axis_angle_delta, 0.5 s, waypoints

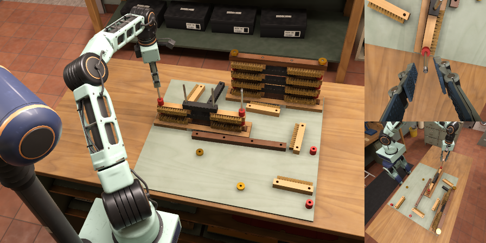R 617 137 1072, 0 0 -100, -89 -45 -1, 34. Base. Camera -403 -382 2131, 60 26 -76, 27 -96 -11

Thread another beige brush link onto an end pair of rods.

position: 5.4 -3.5 1.9; rotation: -0.17 -0.06 0.98 10.8; gripper: 5.4
base: 0.0 0.0 0.0
